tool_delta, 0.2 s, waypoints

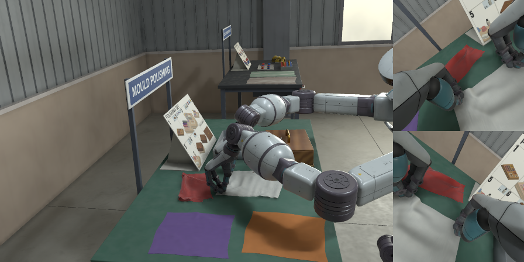R 105 712 1592, 14 99 -2, -97 14 18, 0, tips 20 51 152, 30 62 154, 6 59 153. L 61 713 1413, 14 99 -3, 96 -15 -25, 0, tips 19 -52 152, 30 -61 154, 6 -62 153. Base. Camera 733, -2 31 95, 100 6 0

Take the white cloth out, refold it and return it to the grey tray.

R499502502500500500500t504520492i499486494m500496498 L500498502500500500500t504479492i499513494m501503498 B500500500
